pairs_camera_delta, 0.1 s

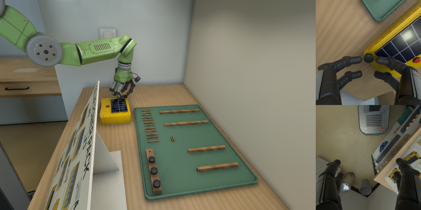R -457 111 125, -5 87 49, 68 -33 66, 126, tips 18 -74 147, 18 74 147, -18 74 147, -18 -74 147. L -182 -49 868, -18 82 55, -51 40 -76, 27, tips 18 22 130, 18 -21 131, -18 -21 130, -18 21 130. Base. Camera 1237, 5 -87 -49

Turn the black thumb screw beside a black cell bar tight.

R: position x=+0 y=+0 z=+0 rotation rx=+0.0 ry=+0.0 rz=+0.1 ring ring_x=+0 ring_y=+0 ring_z=+0 | L: position x=-1 y=+1 z=-2 rotation rx=+0.3 ry=-5.7 rz=-3.1 grip=+1 thumb thumb_x=+0 thumb_y=+0 thumb_z=+0 index index_x=+0 index_y=+0 index_z=+0 middle middle_x=+0 middle_y=+0 middle_z=+0 ring ring_x=+0 ring_y=-1 ring_z=+0 | base forward=+0 left=+0 turn_left=+0.0
